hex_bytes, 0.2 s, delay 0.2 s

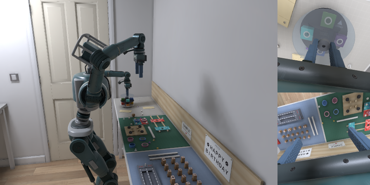R 1 238 1253, 0 100 0, -19 0 98, 110. L -121 615 2086, 0 100 0, -18 -1 98, 27. Base. Camera 1551, 0 27 96, 100 0 0

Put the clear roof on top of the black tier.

800800800800800800000800800800800800800FFF800800800
